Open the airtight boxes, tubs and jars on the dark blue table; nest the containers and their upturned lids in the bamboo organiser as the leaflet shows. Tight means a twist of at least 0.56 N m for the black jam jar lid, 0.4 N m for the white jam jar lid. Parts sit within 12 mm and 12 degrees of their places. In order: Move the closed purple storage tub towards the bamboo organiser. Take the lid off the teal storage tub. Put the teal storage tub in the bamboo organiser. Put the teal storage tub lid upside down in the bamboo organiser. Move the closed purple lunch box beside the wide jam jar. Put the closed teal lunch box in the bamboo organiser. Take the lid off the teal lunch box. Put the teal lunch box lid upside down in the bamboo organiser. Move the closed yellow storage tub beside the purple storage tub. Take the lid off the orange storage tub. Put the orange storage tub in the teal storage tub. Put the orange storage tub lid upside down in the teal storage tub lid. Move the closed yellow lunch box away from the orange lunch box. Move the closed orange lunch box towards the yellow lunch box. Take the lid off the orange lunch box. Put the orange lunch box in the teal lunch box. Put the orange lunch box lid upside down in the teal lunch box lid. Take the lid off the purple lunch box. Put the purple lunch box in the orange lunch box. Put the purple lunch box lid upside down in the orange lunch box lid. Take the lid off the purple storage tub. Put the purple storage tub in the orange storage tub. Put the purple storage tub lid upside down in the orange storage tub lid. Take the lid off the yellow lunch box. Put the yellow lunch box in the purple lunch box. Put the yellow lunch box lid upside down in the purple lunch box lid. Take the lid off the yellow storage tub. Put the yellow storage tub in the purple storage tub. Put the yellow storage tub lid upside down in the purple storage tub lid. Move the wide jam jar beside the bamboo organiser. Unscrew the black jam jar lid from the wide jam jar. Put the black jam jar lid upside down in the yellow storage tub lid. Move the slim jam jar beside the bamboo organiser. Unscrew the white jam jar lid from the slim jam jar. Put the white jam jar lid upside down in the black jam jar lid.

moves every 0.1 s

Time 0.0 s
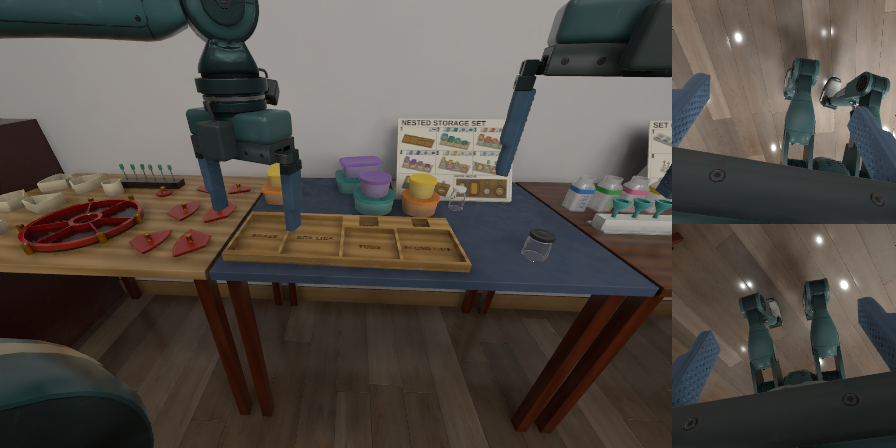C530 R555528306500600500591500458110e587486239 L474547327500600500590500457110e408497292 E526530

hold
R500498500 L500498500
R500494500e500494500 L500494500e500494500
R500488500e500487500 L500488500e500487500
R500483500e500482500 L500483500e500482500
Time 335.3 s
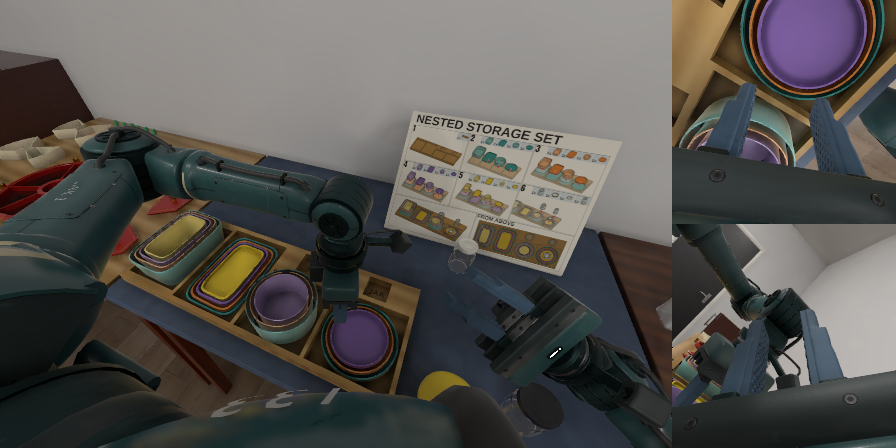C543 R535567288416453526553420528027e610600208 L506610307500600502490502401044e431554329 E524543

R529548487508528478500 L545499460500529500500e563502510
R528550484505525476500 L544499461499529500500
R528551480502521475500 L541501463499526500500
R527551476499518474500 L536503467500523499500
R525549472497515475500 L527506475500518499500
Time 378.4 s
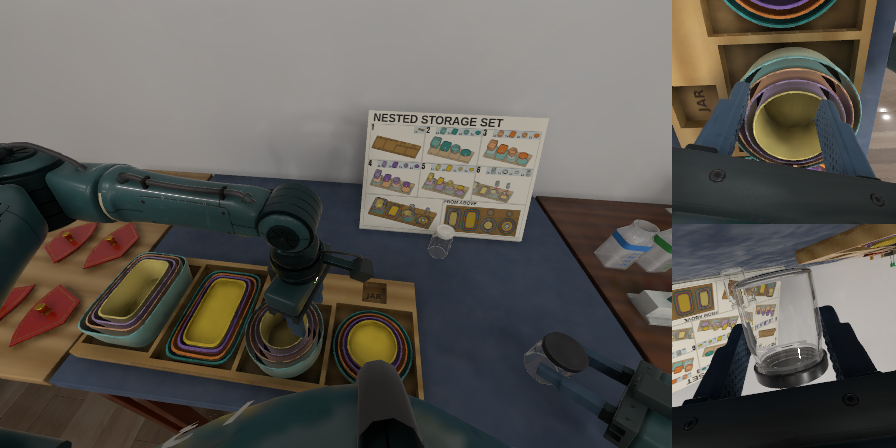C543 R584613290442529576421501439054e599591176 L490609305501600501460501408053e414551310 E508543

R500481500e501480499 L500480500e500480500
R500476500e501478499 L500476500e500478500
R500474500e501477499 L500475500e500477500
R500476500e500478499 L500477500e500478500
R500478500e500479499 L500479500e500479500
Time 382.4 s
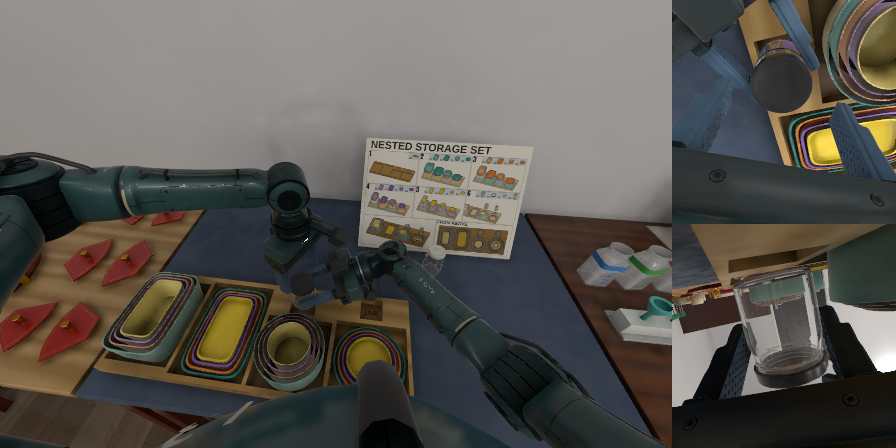C543 R480634332406529481521503402054e562602275 L483619332500600501444501417078e412553309 E508543

L500503501
L500501500
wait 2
R500502499
R499506499500500501500
R499510499
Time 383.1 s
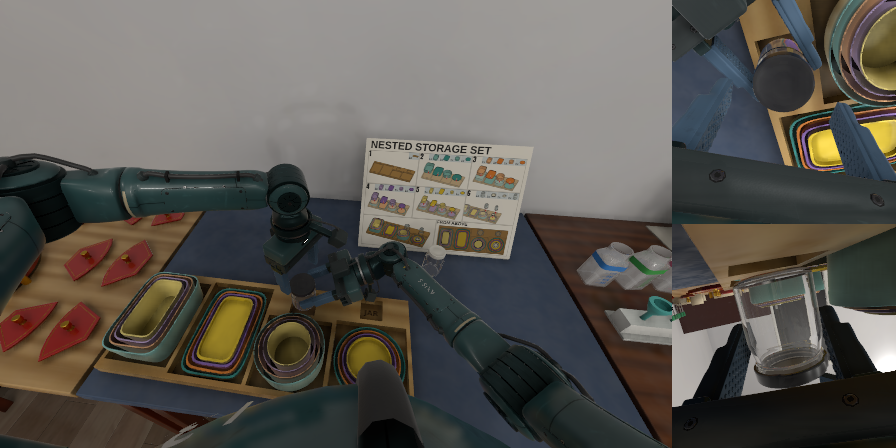C543 R480635332406528481521503402054e562603275 L483619332499600501444501417078e412554309 E508543

R500511499
R500511500
R500509500
R500505500
hold
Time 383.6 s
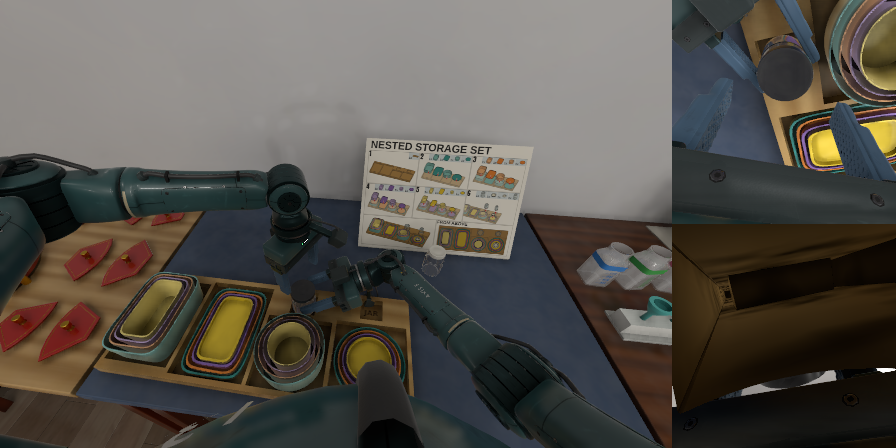C543 R480640331406528481521503402054e559602275 L483619332500600501444501417078e412554309 E508543

hold
L500506500
L500512499
L500520499
L500525500500501500500e505508501
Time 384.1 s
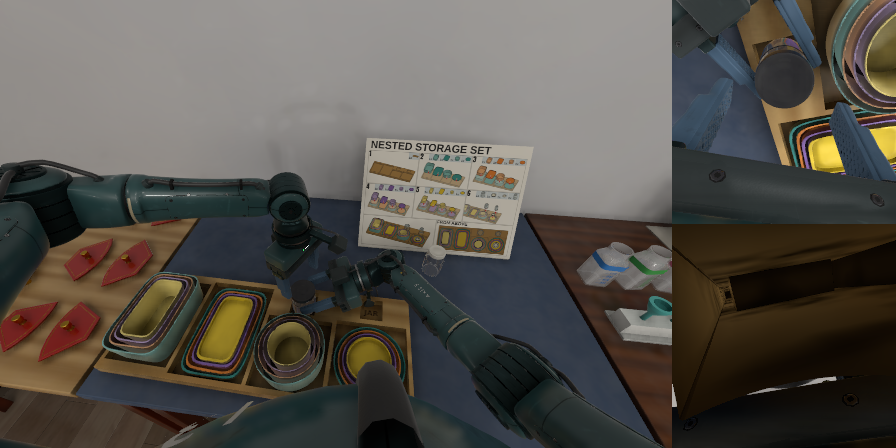C543 R480640331406528481521504402054e559602275 L483624332499600501444501417078e412556309 E508543

L501525500
L500521500500500500500
L500515499
L500509500500500500466
hold
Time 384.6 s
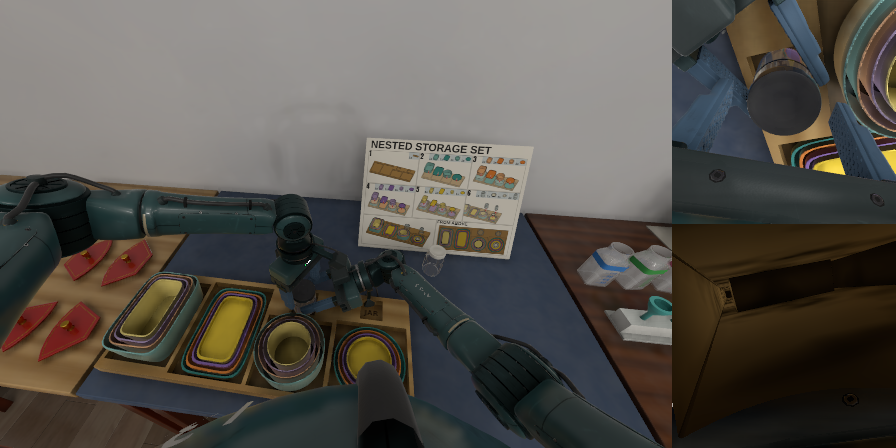C543 R480640331406528481520503402054e559602276 L484633333500600502444502417073e414560309 E508543

hold
hold
hold
hold
hold
hold
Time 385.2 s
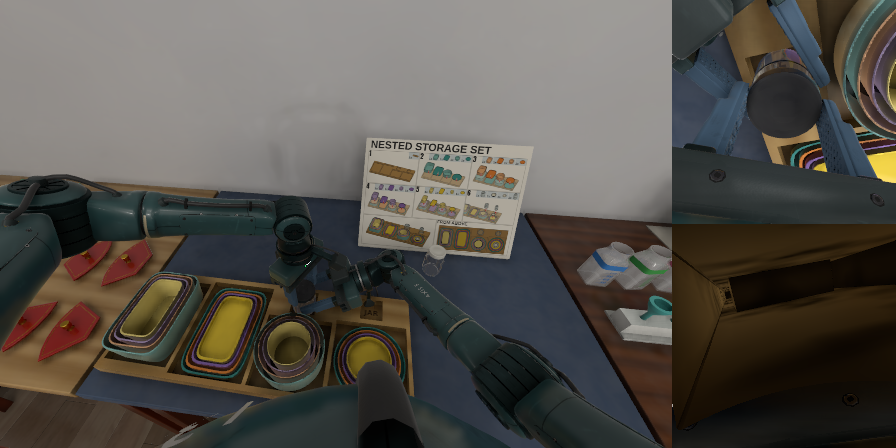C543 R480640331406528481521503402054e559602276 L483634332500600501444501417054e414560309 E508543

L500501500499491501500
L500501500499480501500
L499501500500463500500
L499501500500450500500
L499501501500445500500e499505498
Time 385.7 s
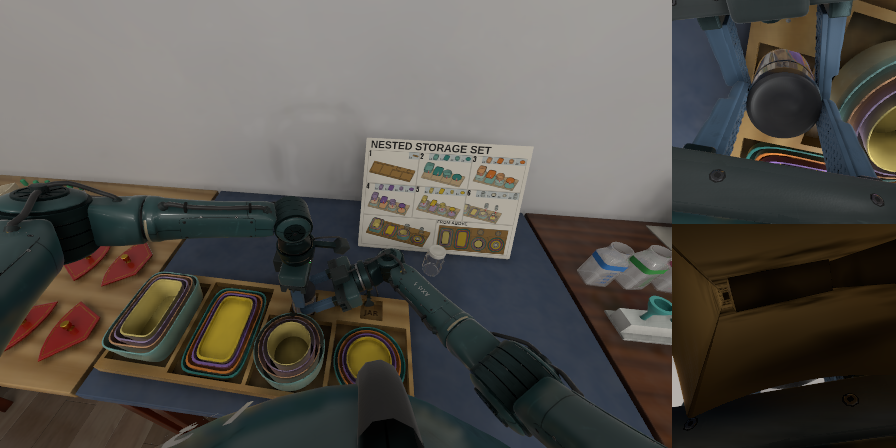C543 R480640331406528480521502402054e559602276 L483634332499600502499502400054e414562308 E508543

L500501500499445501500
L499501500499445501500
L499501500499446500500
L499501500499446500500e500506498
R500499500502500501500 L500501500499446500500
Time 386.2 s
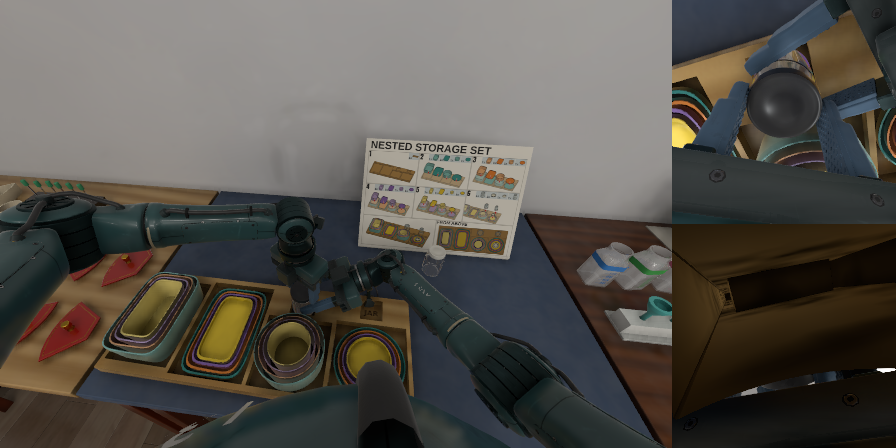C543 R480641331406529481521502402054e559602276 L483634332498600502585503447054e414566307 E508543

L500501500499446499500
L499501500499447499500e499507497
L499501500500455500500
L499501500500465500500
L500499500500480500500
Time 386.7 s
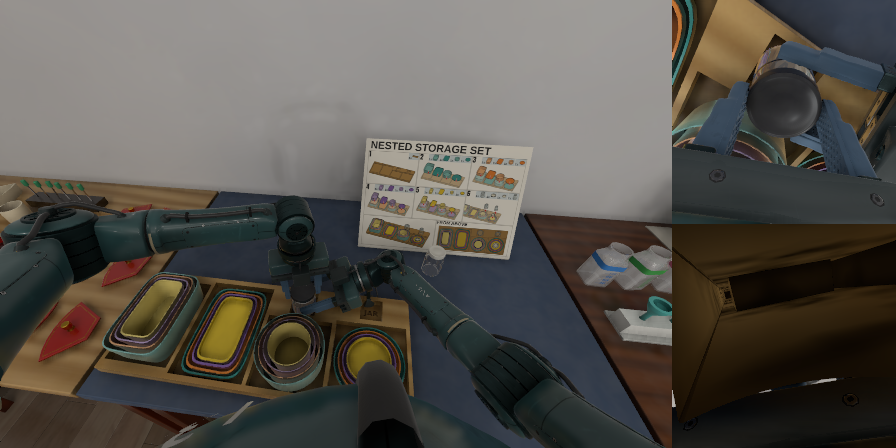C543 R480641331406528481521503402054e559602276 L483634332499600501597501525054e414569306 E508543

L499496500
L500494500
L500493500
hold
L500498501
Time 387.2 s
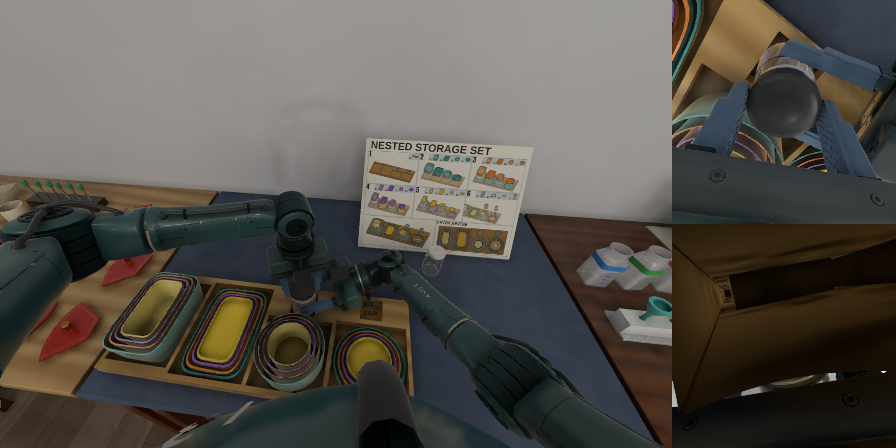C543 R480640331406528481521504402054e559602276 L483632332498600501596502527054e414569306 E508543

hold
hold
R500500500500500500510
R500500500500500500509
hold
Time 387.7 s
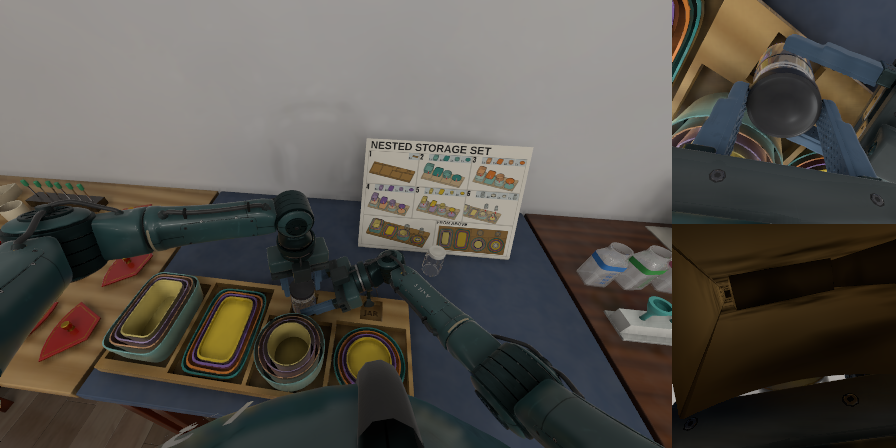C543 R480640331406528481521504402063e559602276 L483632332498600501596501527054e414568306 E508543

hold
L500499500
R504499501 L500493500
R508497502 L500484500500501500500
R514492503499500501500 L500474500500503500500
R518486504499500503511 L500468500500504499500e497483504
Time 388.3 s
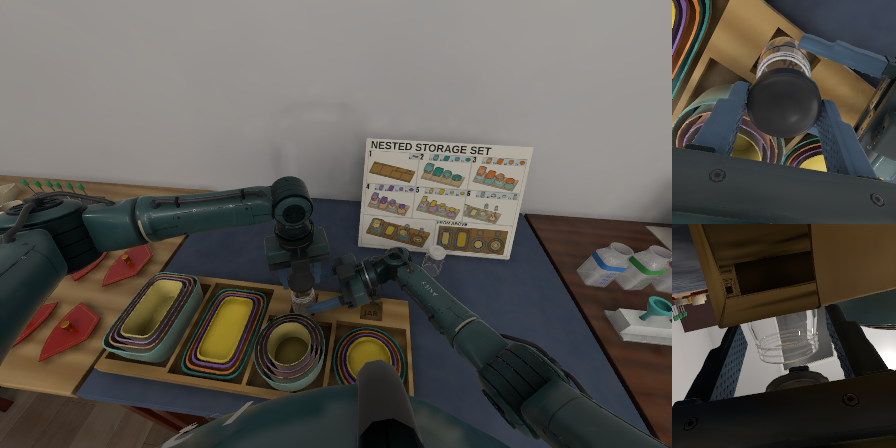C543 R485638332406527481521503402063e562602275 L483623332499600501597501524054e413566306 E508543

R520476504498500507500 L500471500500504499500
R517465503496499511500 L500478499500503500500
R513460502496499513500 L499488500
R508459502496500514500
R505468501496500512500 L500500500
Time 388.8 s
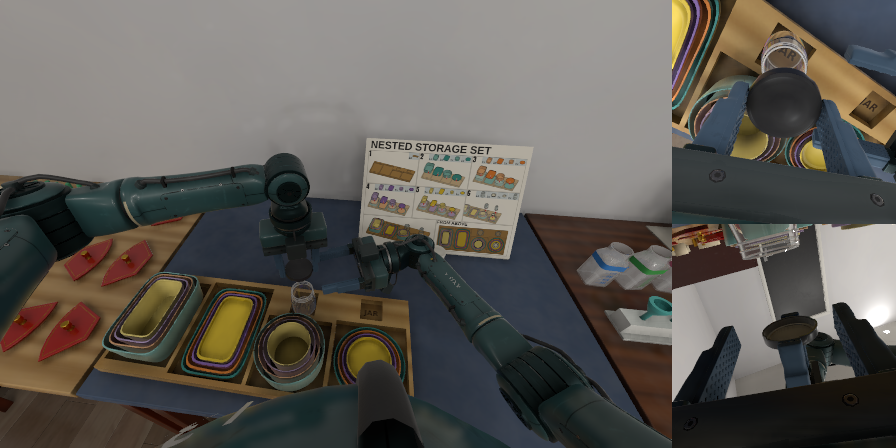C543 R492618334402505479521501402074e568602275 L483615332499600501598501521054e412560307 E508543

R502479500497499508500
R501490500e496501499
hold
hold
hold
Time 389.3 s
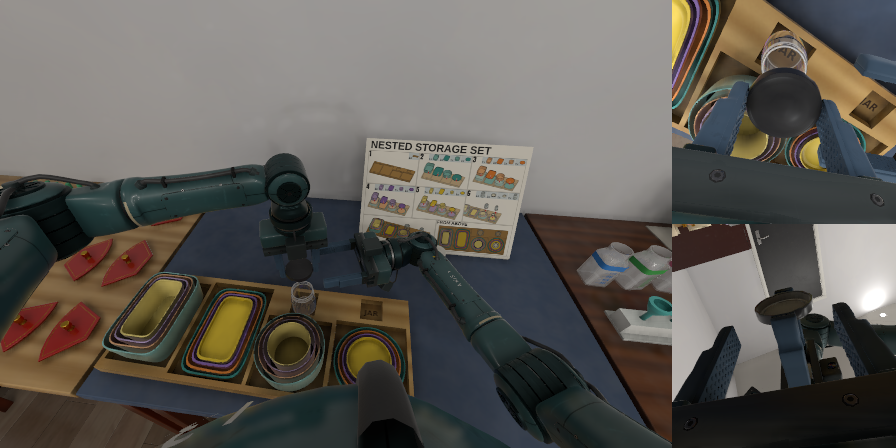C543 R493614334402500479521500402074e567603274 L483615332499600501598501521054e412560307 E508543

R495500499
R490499498
R484500497
R481500497500500501500
R480500496
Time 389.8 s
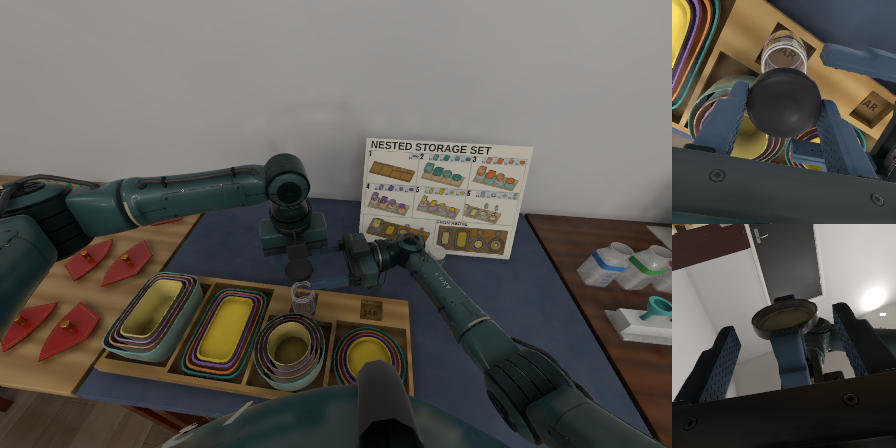C543 R485614333402499479521501402074e563603274 L483615332499600501598501521054e412560307 E508543

R481500496
R486500497
R492500498500500500470
hold
hold
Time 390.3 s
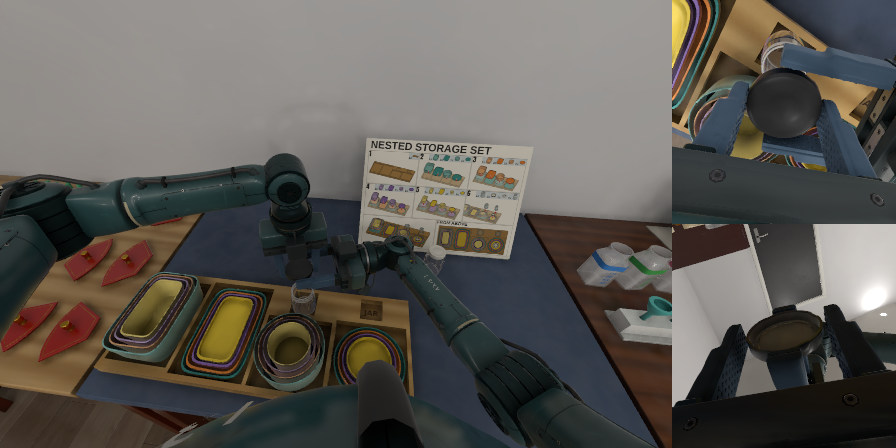C543 R480614331402499479521501402057e560604274 L483615332499600501598501521054e412560307 E508543

hold
hold
hold
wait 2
L500500500500500500516
hold
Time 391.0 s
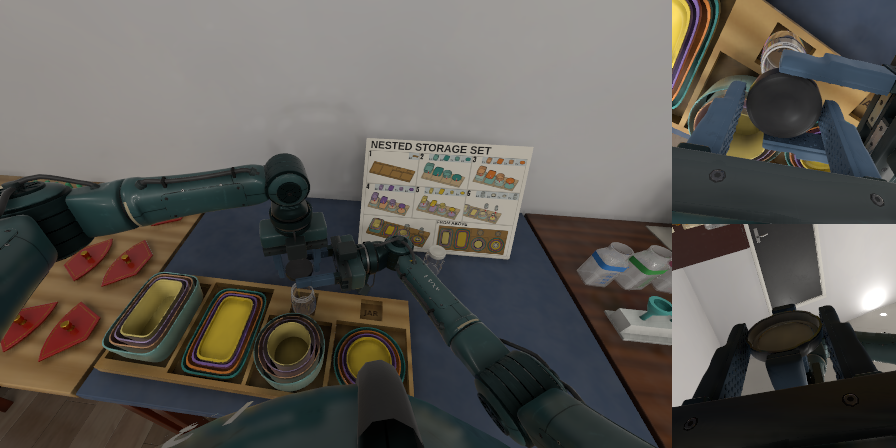C543 R480614331402499478521501402054e560604274 L483615332499600501598501521063e412560307 E508543

hold
hold
L500498500
L500493500
L500486500
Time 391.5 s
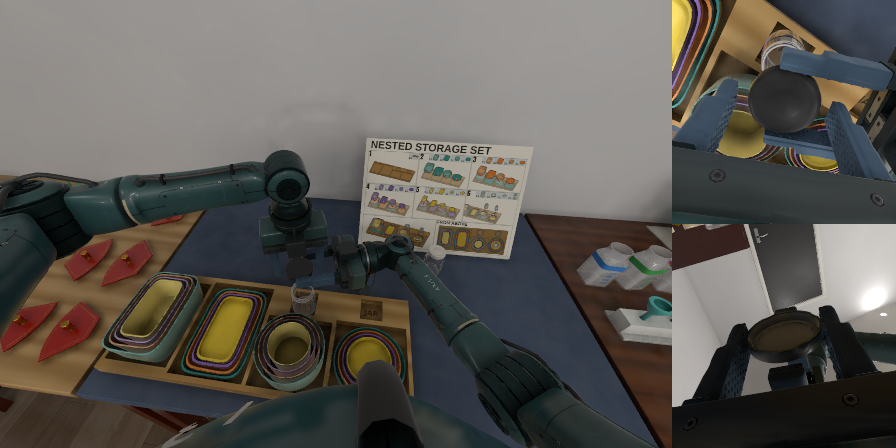C543 R480614331402499479521501402054e560604274 L483613332499600501598501521070e412560308 E508543

L500477500
R500500500496500499500 L500471500500500499460
R500500500490500497500 L499469500500500499460
R500500500481500495500 L499473500500500500460
R500500500471500494500 L500480501500500500460
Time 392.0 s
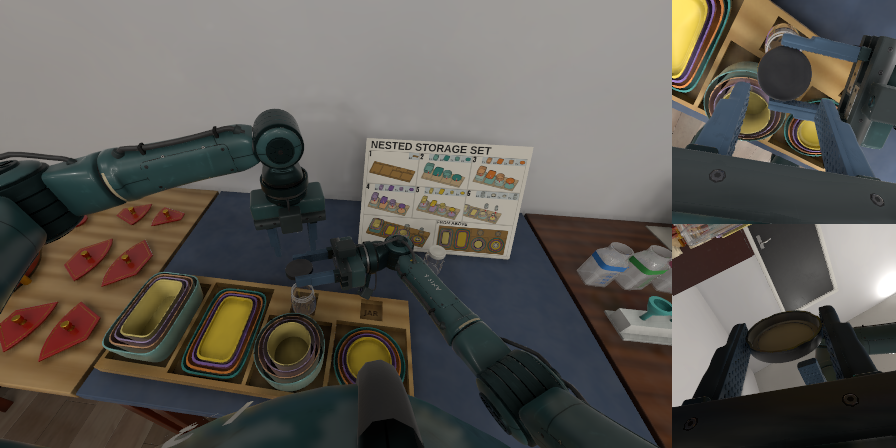C543 R480614331402499478521478405054e561604274 L483598332500600502598500521048e411554308 E508543

R500500501462501492500 L500489500499500500465
R500500501455501490500 L500496500
R500500500452500489500
R500500500452500490500
R500501500452500490500
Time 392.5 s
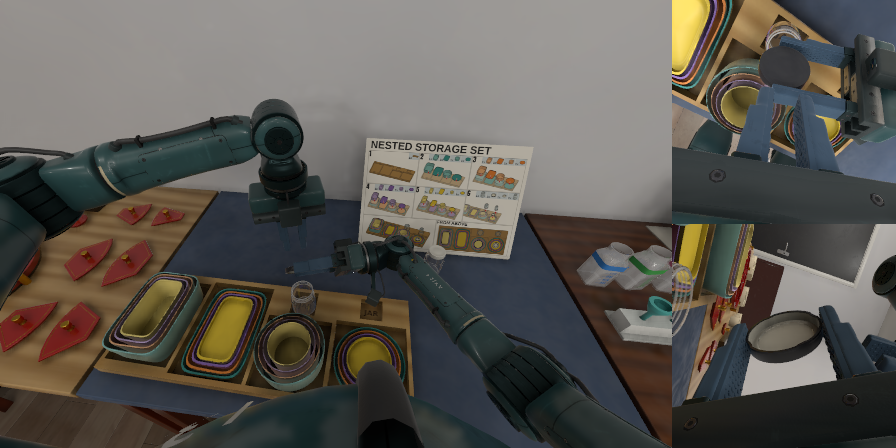C543 R480614331402499479510410457054e563603275 L483596332500600501598500521017e412553309 E508543

R500501500451500489500
R500500500451500489500
R500500500452500489500e503499501
R500500500452501489500
R500500500451501489500
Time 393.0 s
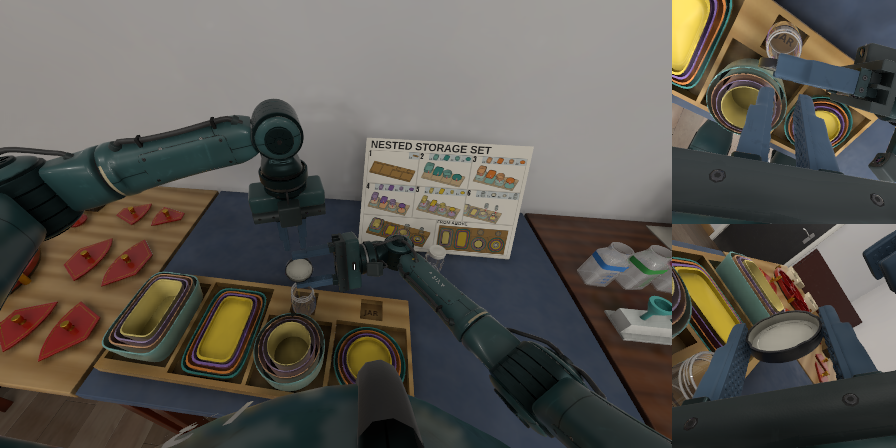C543 R480614331402500479490412547054e565602276 L483596332500600501598500521017e412553309 E508543

R500500500451500490500
R500500500452500490500
R500500500454500490500 L500503500
R500500500458501491500 L500508500
R500501500466501492500 L500515500
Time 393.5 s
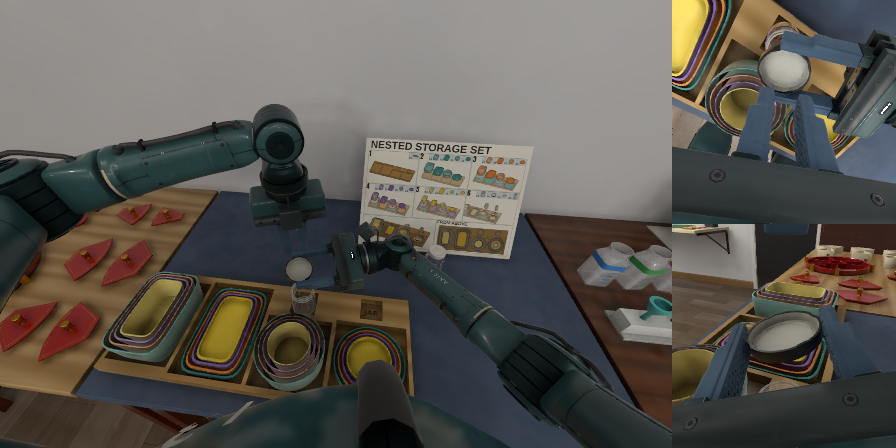C543 R480614331402500479480481596054e568600278 L483598332500600501598500521017e411554309 E508543

R500500500476500495500 L500522500
R500500500487500497500 L500523500e499508498
R500500500495500499500 L500518500e500504499
L500511500
hold
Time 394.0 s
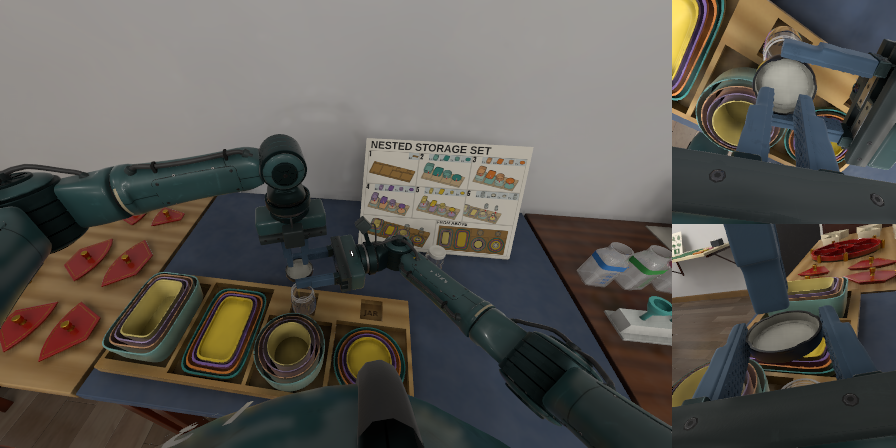C543 R480614331402500479479499598054e569599278 L483608332500600501598500521017e411557308 E508543

hold
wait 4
L501500501
hold
hold
hold
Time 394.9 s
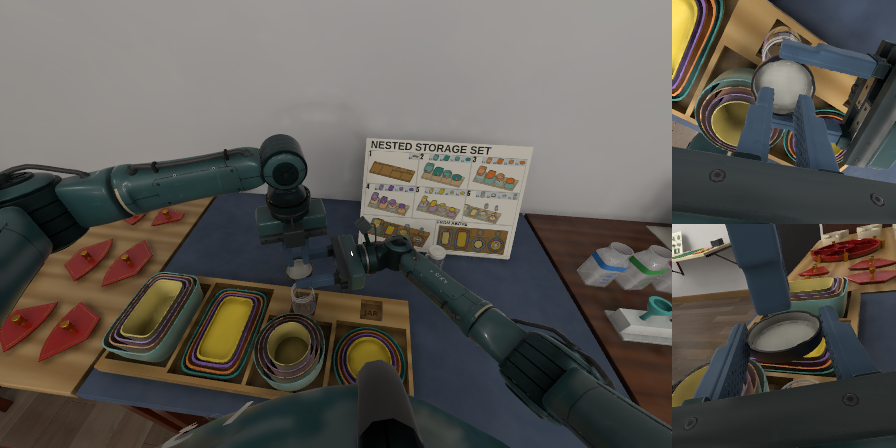C543 R480614331402500479479499598054e569599278 L483608332500600501598500521017e411557308 E508543

L499504500500500501500
L499508500
L499512500
L499514501500500501500
L500511500
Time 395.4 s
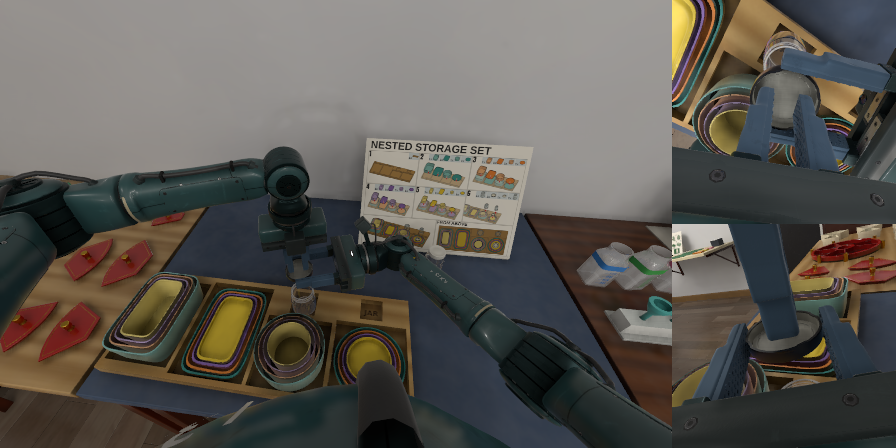C543 R480614331402500479479499598054e569599278 L483613333498600500598502521017e412559308 E508543

L500507500
L500503500
L500501500500500500524
L500501500
hold
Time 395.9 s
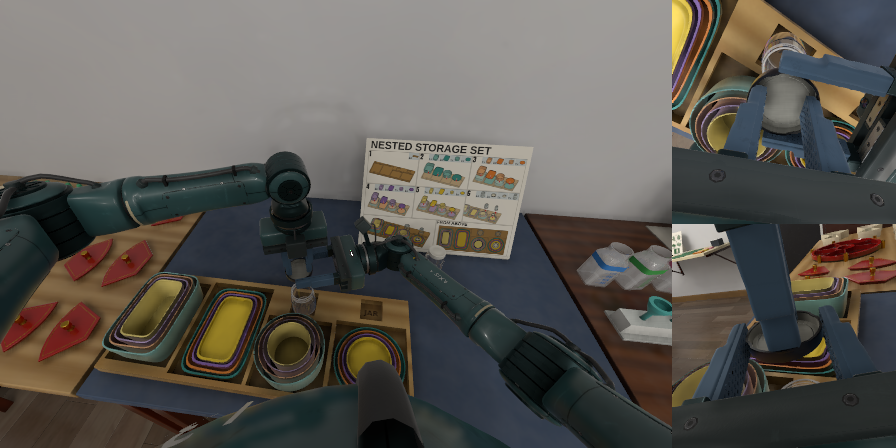C543 R480615331402500479479499598054e569599278 L483615333498600501598502521030e412560308 E508543

hold
hold
hold
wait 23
L500500500499501500500
hold
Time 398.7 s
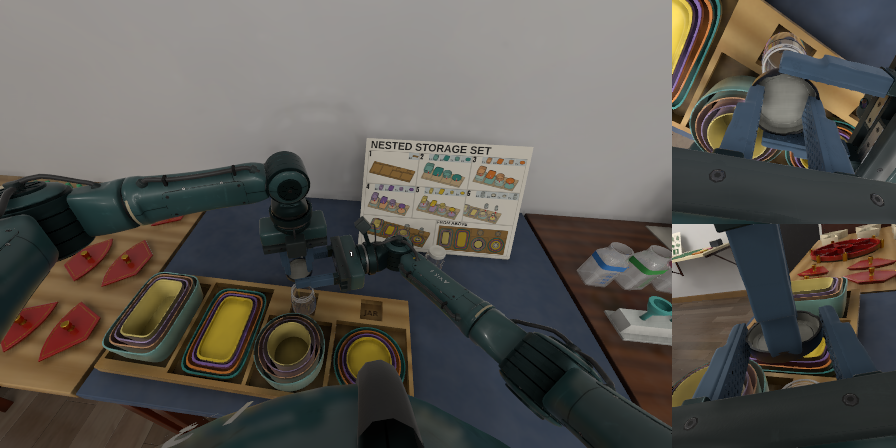C543 R480614332402500480480499598054e569599278 L483614333499600500598501521032e412560308 E508543

hold
hold
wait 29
R501500499500499500516
hold
R500500500
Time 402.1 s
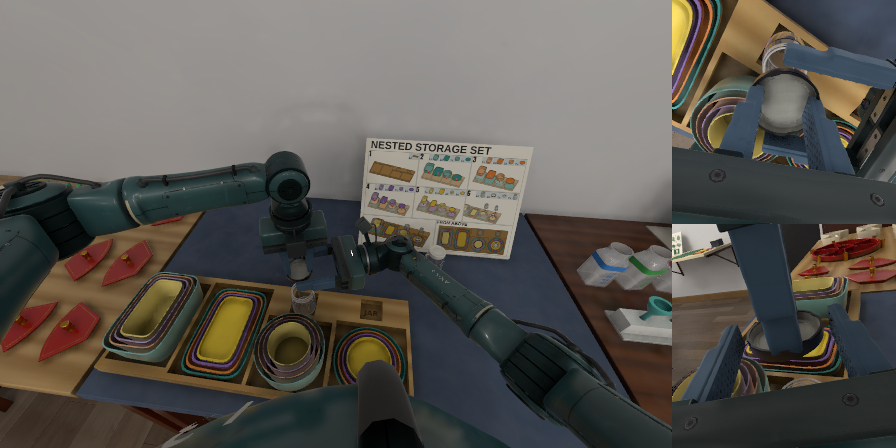C543 R480615331402500479479499598070e569599278 L483615333498600500598502521032e412560308 E508543

hold
L500500500
R504500500
R510500502
R519500504
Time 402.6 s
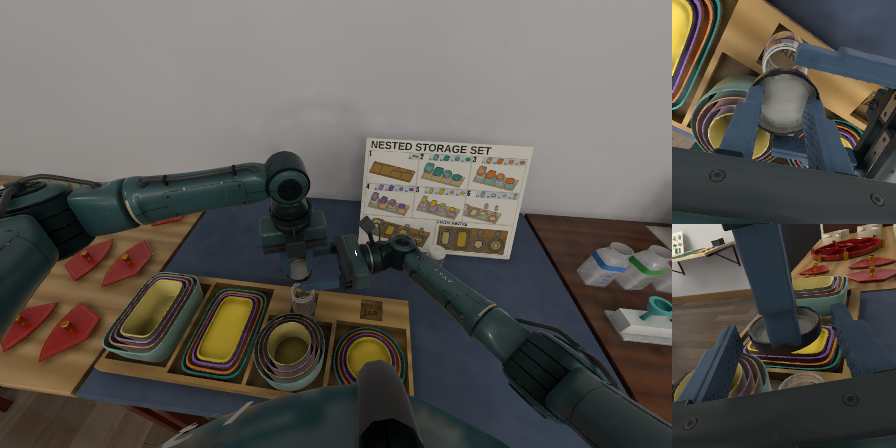C543 R483614332402500479479499598070e570599278 L483615333498600500598502520032e412560308 E508543

R529499506
R537499508 L504503496
R541499509 L510506491
R541500509 L519512483
R538500508 L528518474501500500500
